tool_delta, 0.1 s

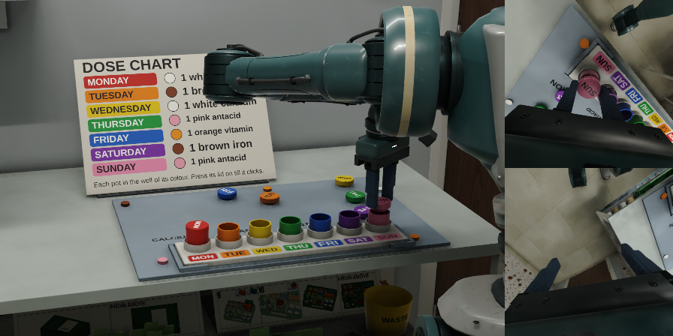R 582 402 1470, 0 100 0, -100 0 8, 110. L 242 560 1467, 0 100 1, -67 1 -74, 39. Base. Camera 641, 0 32 95, 100 -1 0

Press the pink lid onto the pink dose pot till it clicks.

R500500500 L500500503500500500494 B500500500
